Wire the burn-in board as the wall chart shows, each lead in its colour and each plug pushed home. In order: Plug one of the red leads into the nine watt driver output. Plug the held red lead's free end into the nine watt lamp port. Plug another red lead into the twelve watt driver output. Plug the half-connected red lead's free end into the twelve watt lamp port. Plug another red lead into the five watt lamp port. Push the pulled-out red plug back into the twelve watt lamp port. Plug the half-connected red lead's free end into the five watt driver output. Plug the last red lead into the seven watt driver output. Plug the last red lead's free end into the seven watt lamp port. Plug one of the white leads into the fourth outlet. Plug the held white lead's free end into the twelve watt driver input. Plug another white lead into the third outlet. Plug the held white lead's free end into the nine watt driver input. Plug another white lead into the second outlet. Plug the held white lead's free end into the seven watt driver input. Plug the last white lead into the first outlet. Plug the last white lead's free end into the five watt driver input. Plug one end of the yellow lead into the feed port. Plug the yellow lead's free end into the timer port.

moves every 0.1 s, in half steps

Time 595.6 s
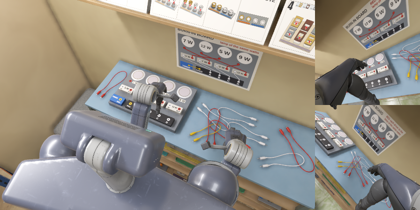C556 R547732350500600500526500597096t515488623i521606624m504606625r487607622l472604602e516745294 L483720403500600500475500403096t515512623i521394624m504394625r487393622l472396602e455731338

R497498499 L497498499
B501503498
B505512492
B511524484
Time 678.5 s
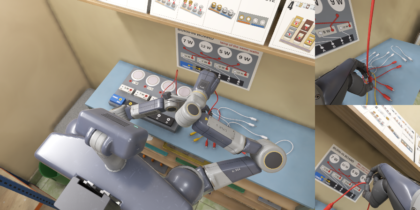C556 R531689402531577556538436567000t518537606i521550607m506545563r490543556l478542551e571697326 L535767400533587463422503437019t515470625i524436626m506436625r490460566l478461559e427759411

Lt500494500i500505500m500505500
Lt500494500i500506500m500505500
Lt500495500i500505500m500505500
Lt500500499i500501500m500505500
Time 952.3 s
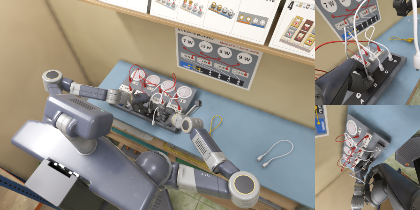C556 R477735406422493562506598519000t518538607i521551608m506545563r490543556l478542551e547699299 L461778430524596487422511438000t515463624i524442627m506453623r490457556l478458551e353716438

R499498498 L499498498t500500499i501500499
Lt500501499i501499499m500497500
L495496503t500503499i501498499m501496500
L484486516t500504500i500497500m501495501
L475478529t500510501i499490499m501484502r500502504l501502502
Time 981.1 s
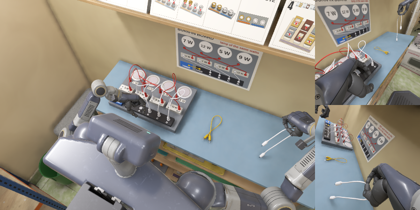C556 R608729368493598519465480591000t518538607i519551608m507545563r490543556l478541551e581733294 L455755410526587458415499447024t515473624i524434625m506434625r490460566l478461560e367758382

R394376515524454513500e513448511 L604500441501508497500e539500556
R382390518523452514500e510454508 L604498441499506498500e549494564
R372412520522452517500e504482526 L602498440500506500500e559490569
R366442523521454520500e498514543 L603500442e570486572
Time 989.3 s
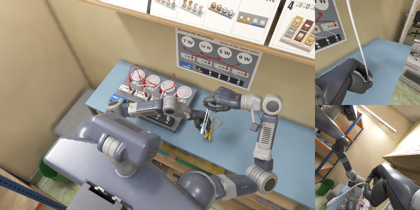C556 R529704382439576521428435525000t518539607i519551608m507545563r490543556l478541551e575741319 L532767387526584453413500451005t514464625i524444626m506444626r490460560l479460554e423752413

R496500498 L495498499
R489504502 L484498500
R483510506 L467500504503498501500r500499498l500499499
R469522514500502500500 L441500510505498501500
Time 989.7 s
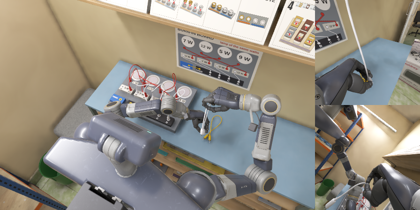C556 R528705382439576521428435525000t518539607i519551608m507545563r490543556l478541551e574742320 L529767388526585454413500451005t514464625i524444626m506444626r490460558l479460552e420753413

R455532523 L414498517507496500500e423514489
R441542529500504500500 L391498522508494502500r499499499l500499499e400514479
R426550536500506500500 L377498526509494504500e389514465
R417552541501506502500 L373498526509496504500e385512450
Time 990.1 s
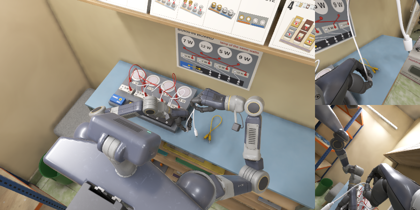C556 R515715389440576523429435528000t518539607i519551608m507545563r490543556l478541551e570749322 L507767393528588461415503447004t514464625i524444626m506444626r490459557l478459551e399757407

R412552544501506502500 L374498528509496504500r500498499e386508441
R410546545501508502500 L379500532509494504500e393502429
R409536546503508501500 L383500539508494505500e403498421
R409524546503508501500 L385498547508496505500e416492420
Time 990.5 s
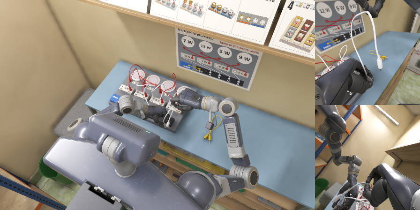C556 R498724399440576526431435530000t518539607i519551608m507545563r490543556l478541551e563755327 L483767400528590467418505443004t514464625i524444626m506444626r490457556l478458551e375758391

R412514547501508502500 L390498553509496504500e429490422
R417506544501508502500 L393500559509494504500e443488427
R423500542501508502500 L398500563509494504500e458488439
R435498535501508502500 L412498570509494504500e475486466
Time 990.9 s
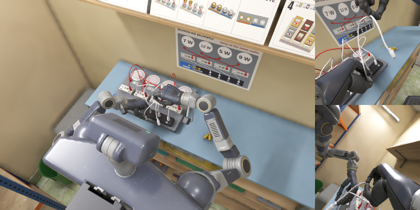C556 R476727410441575529433434534000t518539607i519551608m507545563r490543556l478541551e558754338 L456767414527593476421508440004t514464624i524444626m506444626r490457556l478458551e362756374

R447498528501506502500 L433498578507496503500e487484498
R465498519503506501500 L467502581505498501500e499482529
R478498511 L496506575504498502500
R490498504501502502500 L510516555
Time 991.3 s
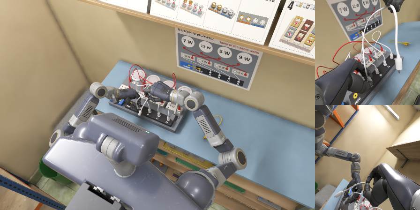C556 R467727416442575532434433536000t518539607i519551608m507545563r490543556l478541551e555752343 L447768432526594480422509438004t514464624i524444626m506444626r490457556l478458551e361753378

L513526532
R500500496500502500500 L510524513
L505516501
R501498497 L501508497
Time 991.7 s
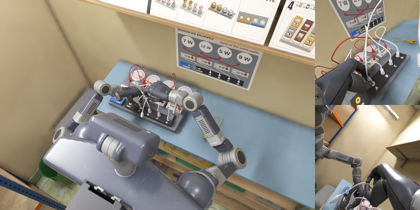C556 R467727416442574533435433537000t518539607i519551608m507545563r490543556l478541551e554752343 L449773437526595480422509438004t514464624i524444626m506444626r490457556l478458551e364755380

hold
Lt503487496m499508496
hold
hold
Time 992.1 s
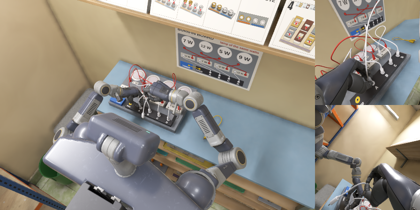C556 R467727416442574533435433537000t518539607i519551608m507545563r490543556l478541551e554752343 L448773437526595481422509438004t515464625i524445626m506445626r490457556l478458551e364755380

hold
R501500495 L502498496
R503500493
L502498496
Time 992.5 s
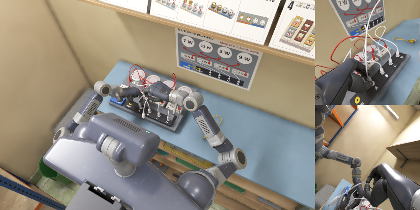C556 R467728416442574533435433537000t518539607i519551608m507545563r490543556l478541551e554752343 L449773437526595481422509438004t515464625i524445626m506445626r490457556l478458551e364755380

R502498496
hold
hold
hold
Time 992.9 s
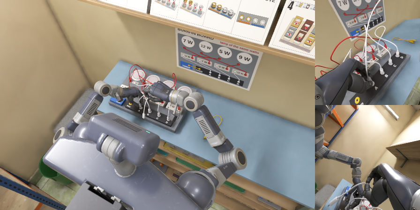C556 R467728416442574533435433537000t518539607i519551608m507545563r490543556l478541551e555752343 L449773437526595481422509438004t515464625i524445626m506445626r490457556l478458551e364755380

hold
L501502497506500499500
L501506495511500498500
L501506495510500496500
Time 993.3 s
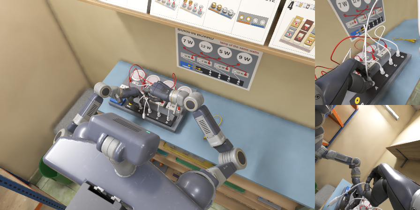C556 R467728416442574533435433537000t518539607i519551608m507545563r490543556l478541551e555752343 L449774437527595483422511438004t515464625i524444626m506445626r490457556l478458551e364756378

L501508495
L501508497
L501510497
hold
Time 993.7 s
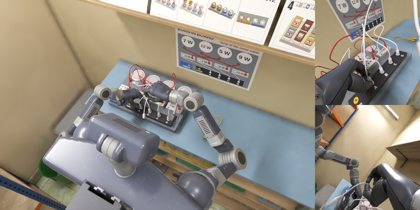C556 R467727416442574533435433536000t518539607i519551608m507545563r490543556l478541551e555752343 L449776437528595486422514439004t515464625i524444626m506445625r490457556l478458551e364759376

hold
hold
L501506497t501484494i498510496
L501510497t502479492i497512495m500509495
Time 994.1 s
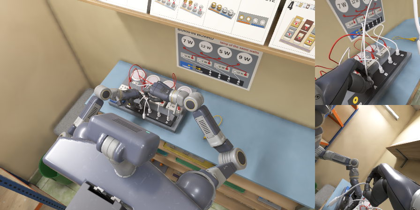C556 R467727416442574533435433537000t518539607i519551608m507545563r490543556l478541551e554752343 L449777437528595486422514439004t515464625i524444626m506445625r490457556l478458551e365759375

L500512496t502479492i497513495
L500512496m500510495
L501514497
L501516497m499511494
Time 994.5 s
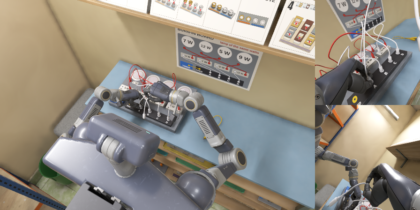C556 R467727415442574533435433536000t518539607i519551608m507545563r490543556l478541551e554752343 L449778437528595487422515439003t515463624i524445626m506444625r490457556l478458551e365760374

L501516497t501480492
L501514497
L501514497
hold
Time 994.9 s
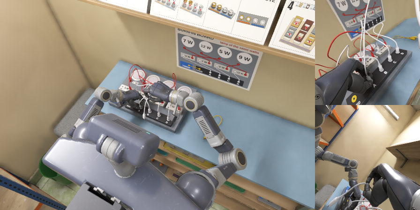C556 R467727415442574533435433536000t518539607i519551608m507545563r490543556l478541551e554752343 L449779437529595487422515439002t515462624i524444626m505445625r490457556l478458551e365760374

hold
L501508497e496496500
L501502497
L503496498
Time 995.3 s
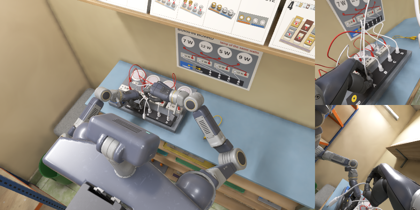C556 R467728415442574533435433536000t518539607i519551608m507545563r490543556l478541551e554752343 L449779437528595487422514439002t515462624i524445626m505445625r490457556l478458551e365759374

L503496498
hold
hold
L501498497t500491497i499505498m501506497
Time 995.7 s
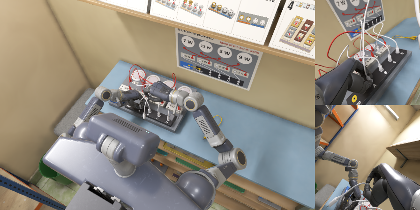C556 R467727416442574533435433537000t518539607i519551608m507545563r490543556l478541551e555752343 L449779437528595486422514439001t515461624i524447626m505444625r490457556l478458551e364759375

Lt501500500i500499500m500501500
L498500501t500502500i500498500m500499500
L496498505t500503500i500497500m499497500
L484484519t500504500i500497500m500496500
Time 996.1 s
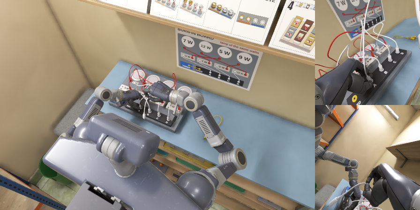C556 R467727415442574533435433536000t518539607i519551608m507545563r490543556l478541551e555752343 L448778437528595486422514439005t515464624i525444626m504443625r490457556l478458551e365759375

L471472529t500508500i499489500m500491500r500501502l500501501
R497500499 L466472509t500508500i498488499m501491500r500503503l501503503
R492500502 L467474480500498500500i499491499r500502506l500502505
R484502508 L456476471497492499500i500498500m501497500r500501504l500501503
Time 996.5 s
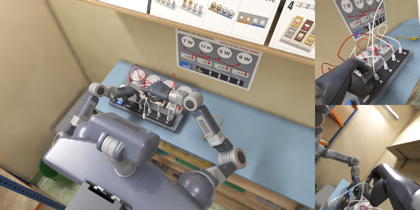C556 R467728416442574533435433537000t518539607i519551608m507545563r490543556l478541551e554752343 L443774440528595486422514439023t515471624i524432626m505434625r490459558l479461553e362757374

R474504516 L444480478491488496500m501499500l500500502e480492460
R463506527 L434478503484482493500t500501501m501500500r500500502l501500502e479482478
R450510537 L424472530480474494500
R438514547e463482544 L420468542477472493500r500500502
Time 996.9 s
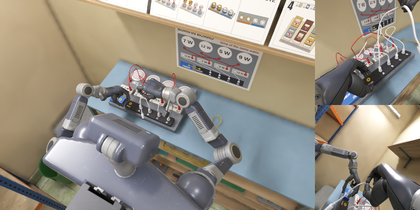C556 R458729423442575533435433536000t518539607i519551608m507545563r490543556l478541551e549750350 L427768439534592481433510426026t515474625i524432626m506433625r490460563l479461557e358754368

R427514554e452478548 L425468541477474493500r500500502l500500502
R424514556e441480550 L440474532481478495500r500500502
R422514557e435480547 L457482522486484497500r500500502l500500502
R429512553e435482540 L478490511493490497500
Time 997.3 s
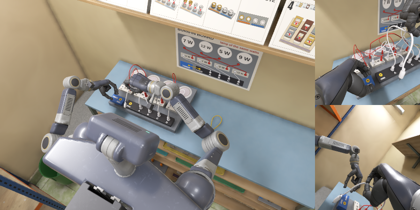C556 R441733436442575532435434536000t518538607i519551608m507545563r490543556l478541551e537745361 L414762447542587474447501415026t515474625i524433626m506433625r490460565l479461559e355748371

R441510545e439484530 L494494501r500500501
R454508535e448488522
R463506525e458490516
R475502517e471492511
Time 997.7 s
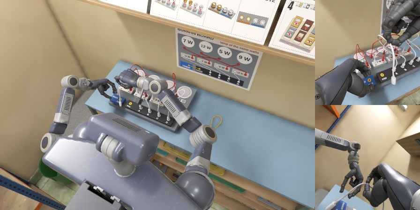C556 R429736445442575532435433536000t518538607i519551608m507545563r490543556l478541551e525742366 L413761448543586474448500414026t515474625i524433626m506433625r490460566l479461560e354747371

R486500508
R494500501
L501498497
hold
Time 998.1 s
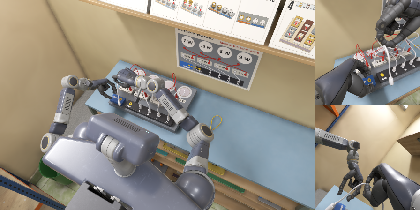C556 R427736446442574533435433536000t518538607i519551608m507545563r490543556l478541551e523741367 L413761448543586474448500414026t515474625i524433626m506433625r490460566l479461560e354747371

R502498496
hold
hold
hold
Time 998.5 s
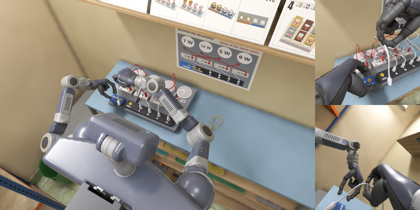C556 R427736446442574533435433536000t518538607i519551608m507545563r490543556l478541551e523741367 L413761448543586474448500414026t515474625i524433626m506433625r490460566l479461560e354747371

hold
hold
hold
hold
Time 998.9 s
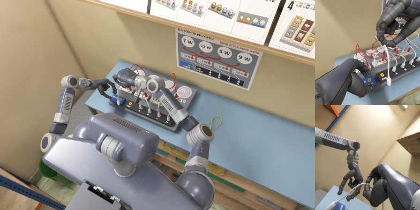C556 R427736446442574533435433536000t518538607i519551608m507545563r490543556l478541551e523741367 L413761448543586474448500414026t515474625i524433626m506433625r490460566l479461560e354747371

hold
L509500480485500507500t500499500i500501500m500501500
L517500466471502511500
L521498461470502512500
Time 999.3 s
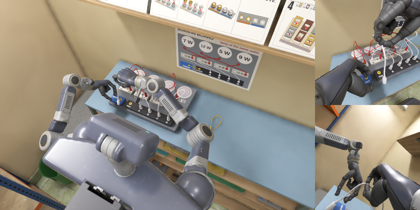C556 R427736446442574533435433536000t518538607i519551608m507545563r490543556l478541551e523741367 L414762445540585467448492415025t515473625i524433626m506433625r490460566l479461560e354744373

L520498464474500511500
L513498478485500507500
hold
hold
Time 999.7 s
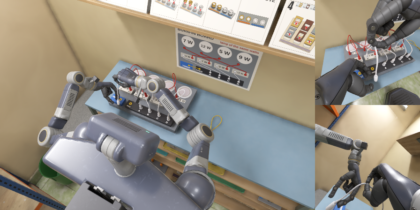C556 R427736446442574533435433536000t518538607i519551608m507545563r490543556l478541551e523741367 L417762439535581454449476418024t515473625i524433626m506434625r490460566l479461560e353741375

L501500497500500500500
Lt500499500i500502500
L505498497501500502500t501494499i500504499m500502499r500500499l500500499
L509496495505500504500t500498500i500502500m500502500r500500501l501500500
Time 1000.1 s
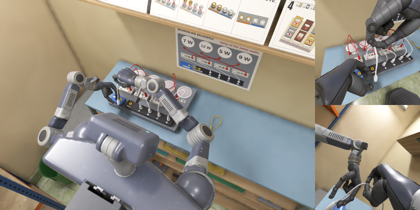C556 R427736446442574533435433536000t518538607i519551608m507545563r490543556l478541551e523741367 L417762439535582454449475418021t515471625i524435626m506434625r490460566l479461560e353741376

L514496489r500500501e497492499
L521496485
L519498486t500501500
L514498489
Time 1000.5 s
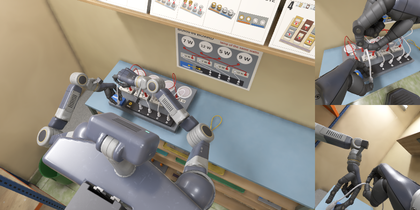C556 R427736446442574533435433536000t518538607i519551608m507545563r490543556l478541551e523741367 L421761437534583455449476417020t515470625i524436626m506435625r490460567l479461560e353741375

hold
hold
Lt500495500i500506500m500504500
Lm500505500
Lt500495500i500507500m500505500
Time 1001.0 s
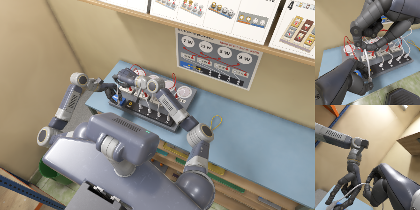C556 R427736446442574533435433536000t518538607i519551608m507545563r490543556l478541551e523741367 L421761436534583455449476417013t515467625i524440626m506439625r490460567l479461560e353741375

Lt500495500i500507500m500505500
Lt500495500i500507500m500505500
Lt500500499i499502499m500505500
Lt501500499m500505500
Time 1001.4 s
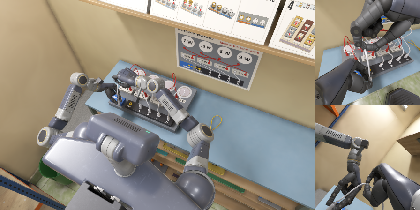C556 R427736446442574533435433536000t518538607i519551608m507545563r490543556l478541551e523741367 L421761436534583455449476417007t514466625i525444627m506444626r490460567l479461560e353741375

Lt501496499i499503499m500501500r500500499
Lt501489498i499508499m500501499l500500499
Lt501485496i499510497m500502497r500500497l500500498
Lt501483495i498512496m500505497r500500497l500500497
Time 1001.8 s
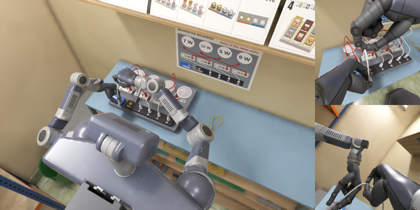C556 R427736446442574533435433536000t518538607i519551608m507545563r490543556l478541551e523741367 L421761436534583455449476417005t514465625i525445627m506445625r490460565l479461559e353741375

Lm499506497r500500497
Lt504485495i497509497r500500497l501500497
Li496510496r500500497
Lr500500497l501499498
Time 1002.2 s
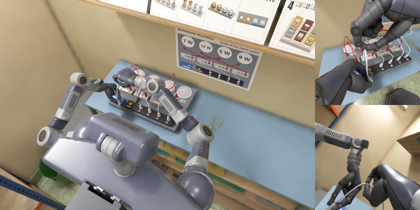C556 R427736446442574533435433536000t518538607i519551608m507545563r490543556l478541551e523741367 L421761436534583455449476417002t513463624i526445627m505447624r490460561l479461555e353741375

Lr500500497l500500498
hold
Li497512496m500503499r500499497l500500498
hold
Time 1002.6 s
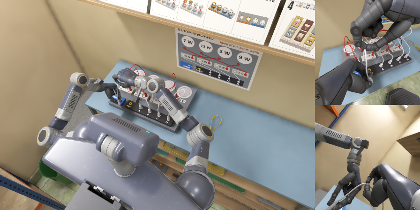C556 R427736446442574533435433536000t518538607i519551608m507545563r490543556l478541551e523741367 L421761436534583455449476417002t513462624i525445627m505447624r491460558l479461553e353741375

Rt500507496i501493496
R501498497499500498500t499497503i499504503m500499503r500499502l500499501 Lt505487496i495513495r499499499l500499499
R501496497494500490500t497482509i497522509m500499504r500499504l501498506
R500492496486498473500t497472509i496533509m500499510r500498509l501498505 Li496512495m501501499r499499499
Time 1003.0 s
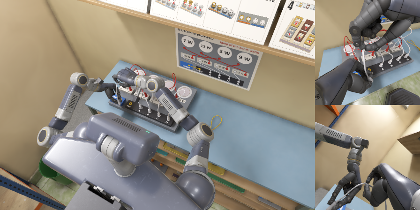C556 R428736447443576532434435537000t517537608i519553610m507544564r490542557l478541552e523739368 L421761436534583455449476417001t513462624i525445627m505449624r490459557l479460552e353741375

R501484495479498461500t497478506r500498507
R507476493474500453500t498486502i499514501m499500506l500500502 Lr500498499l500499500
R517464490475502452500r500500502l500500502
R528444481482502467500m500500501
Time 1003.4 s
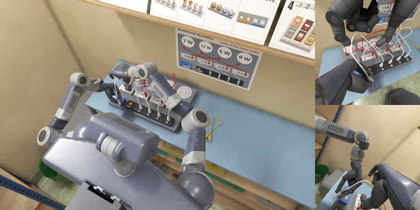C556 R430732445473595515417469546039t514510617i515585618m506544574r490540565l479539557e517717374 L421761436534583455449476417001t514462624i526444627m506448624r490457556l478459551e353741375

R535436476489500481500r500500501l500500502e497432502 L502498496e501502502
R532450480t501499500 Le500498504
R520468487501500497500 Li495513495m499500500
R507486493
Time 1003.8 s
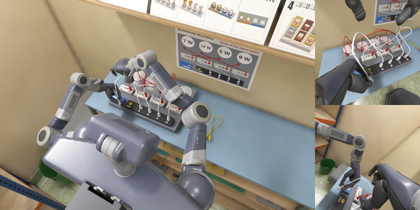C556 R437721441482598510415479548041t514508617i515585618m506544574r490540566l478539559e518708374 L422761436534583455449476417001t514462624i526444627m506448624r490457556l478459551e353741375

R502494496
hold
hold
hold
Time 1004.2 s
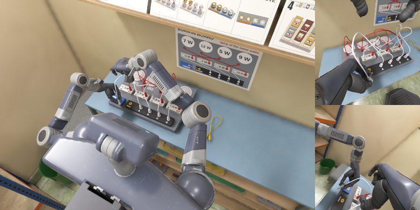C556 R437721441482598511415479548041t515508617i515585618m506544574r490540566l478539559e518707374 L422761436534583455449476417001t514462624i525444627m505449623r490457556l478459551e353741375

R513498490 L499500498501502502500i497514495m501499501
R526500482499500498500 L494506501505504501500
R551500469498500497500 L482520509514512501500
R574498457498500497500t500503497i500496494 L468532517524520502500
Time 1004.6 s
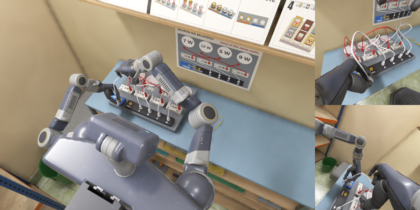C556 R445721436484598510414481548041t515508617i515585617m506544574r490540566l478539559e525709373 L418765438530586460444482419001t514462624i526444627m506448624r490457556l478459551e353742374

R593498445497500495500t502512489i502488490e586510476 L457526533537530503500
R603498439496502493500t502512490i502489492e592508467 L453514550544536503500t505488496i495515494
R609498436494502494500t501509493i501490496e590510459 L466504563540534504500
R609500436494500494500t501507498i501491499e584514453 L485500572533526504500e507500524
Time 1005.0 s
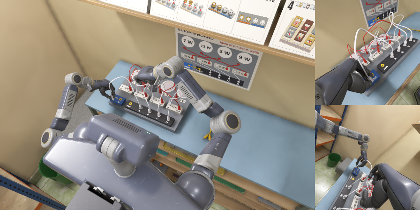C556 R469721423488599508415486550021t516521607i517571608m506544574r490540566l478539559e545712365 L409768452521596481426503433001t514462624i525444627m506448624r490457556l478459551e355745375

R610500438496500493500t501509500i500494500e576516449 L507498573523516503500e516484553
R610504435496500493500t501508500i501495500e573518443 L527498570511508503500e524480565
R611524437494500494500i501496500e570530434 L536496567e529480567
R611546439494500494500t500496499i501498499e566544427 L536498562e531482563
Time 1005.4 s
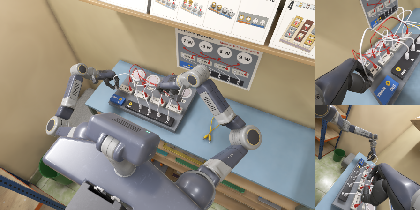C556 R490723412492600505414490551009t517530607i518565608m506544574r490540566l478539559e563717352 L414768466519597487422507438001t514462624i525444627m506448624r490457556l478459551e360741388

R618576451496500493500t500498499i501495498m500500498r500500498l501500499e556562419 L532506553e530486552
R628604471496500493500t500501500i499499500m500500501r500499500l501500501e544574415 L526512543
R642620498494500494500i499500501m500500501r500500501e525572426 L517516527
R649626521496500493500t500499500i500500501r500500501l500500501e511558444 L510518513
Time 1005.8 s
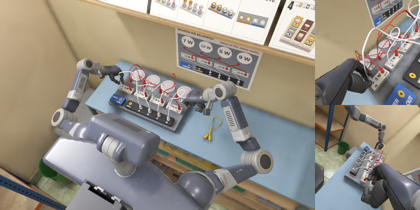C556 R519745406496600502414495551009t517529606i518563608m506543574r490540566l479539560e573733333 L420771476519597487422507438001t514462624i525444627m506448624r490457556l478459551e365739397

R642630540496502493500t500502499i500497499m500500499r500501499l500500499e498542471 L504512502
R622628550t500502500i500501500m499500500r500500499l500500499e488530500 L499504498
R586616546500500496500i500501500r499500500l500499500e483522515
R551598534m500500501r500500501l500500501
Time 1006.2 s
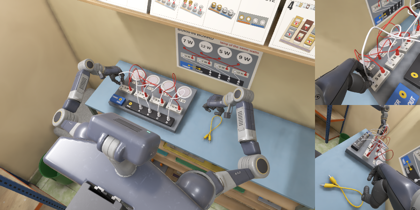C556 R546773415499600500415499552007t517531606i518563608m506543574r490540565l479539559e571740331 L420773477519597487422507438001t514462624i525444627m506448624r490457556l478459551e366740397

R523566519 Lt506488496m500498501
R506538506
R500516500
R499504498
